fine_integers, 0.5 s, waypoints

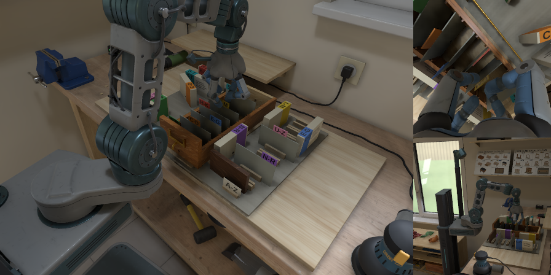R 528 -133 132, 0 0 -100, 99 -15 0, 21, tips 0 -20 157, 21 0 124, 0 20 157, -21 0 124. Base. Camera -105 -494 604, 63 42 -65, 57 -82 2
52803,-13300,13244,-23798,-20498,8,2129,0,-2019,15722,2084,0,12417,0,2010,15750,-2084,0,12417,0,0,0

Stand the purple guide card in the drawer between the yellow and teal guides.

49951,-17827,15668,-23799,-20497,8,2180,0,-2061,15706,2079,0,12485,0,2031,15750,-2079,0,12485,26,0,-9
